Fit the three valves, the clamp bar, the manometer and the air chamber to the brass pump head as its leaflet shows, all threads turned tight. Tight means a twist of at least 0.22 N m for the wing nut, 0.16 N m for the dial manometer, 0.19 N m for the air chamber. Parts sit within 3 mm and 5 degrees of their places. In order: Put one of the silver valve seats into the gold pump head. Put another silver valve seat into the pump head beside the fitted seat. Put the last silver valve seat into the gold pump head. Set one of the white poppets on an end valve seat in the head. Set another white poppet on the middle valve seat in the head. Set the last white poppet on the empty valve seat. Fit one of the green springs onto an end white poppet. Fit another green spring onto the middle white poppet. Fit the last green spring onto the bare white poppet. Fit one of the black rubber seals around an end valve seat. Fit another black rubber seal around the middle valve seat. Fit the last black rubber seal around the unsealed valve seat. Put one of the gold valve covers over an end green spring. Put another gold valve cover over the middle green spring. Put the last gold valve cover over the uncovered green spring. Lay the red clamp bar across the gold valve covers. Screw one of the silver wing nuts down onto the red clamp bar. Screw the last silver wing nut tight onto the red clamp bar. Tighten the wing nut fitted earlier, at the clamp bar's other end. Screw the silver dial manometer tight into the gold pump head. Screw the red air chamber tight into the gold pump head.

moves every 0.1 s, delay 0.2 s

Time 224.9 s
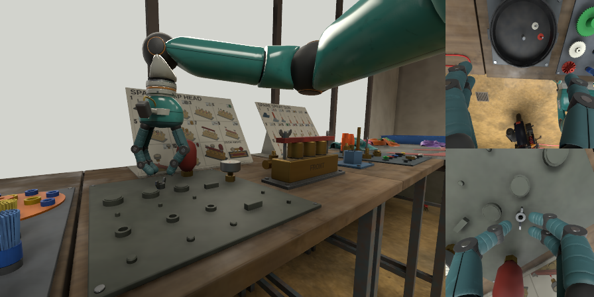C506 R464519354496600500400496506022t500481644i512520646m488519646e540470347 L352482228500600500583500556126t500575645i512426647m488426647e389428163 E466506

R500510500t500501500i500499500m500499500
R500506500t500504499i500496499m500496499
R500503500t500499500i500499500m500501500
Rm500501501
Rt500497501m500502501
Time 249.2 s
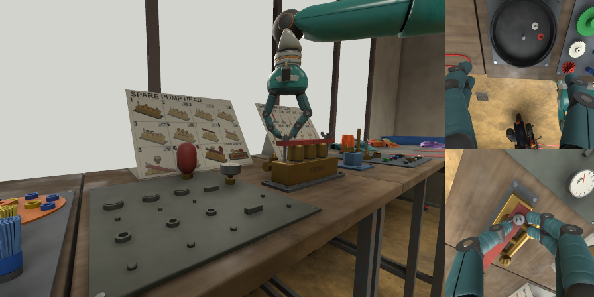C505 R541504367499600499405499530019t500481646i512517647m488518646e601456324 L361488223500600500582500557126t500575645i512426647m488426647e398433158 E466506

hold
Rt500501500
hold
R500500500500502500500
R501500500500514500500
R501500500500530500500
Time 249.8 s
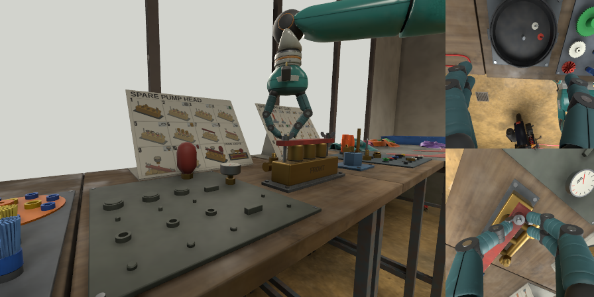C505 R541504367499600499404499529019t500481645i512517647m488518646e601456324 L361488223500600500582500557126t500575645i512426647m488426647e398433158 E466506

R502500499500539500500
R502500499500541500500
R501500499500533500500
R501500499500523500500
R500500500500497500500i500499500
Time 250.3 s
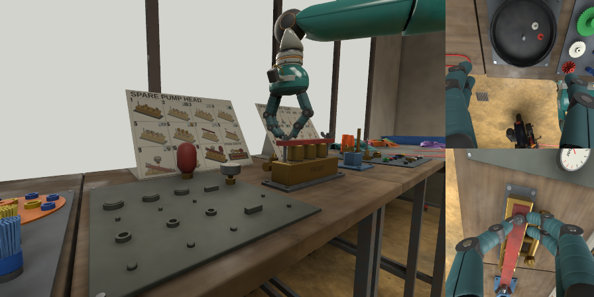C505 R541504367499600500429499570019t500481645i512517647m488518646e602456323 L361488223500600500582500557126t500575645i512426647m488426647e398433158 E466506

hold
Rt500501500
hold
hold
R500500499500517500500
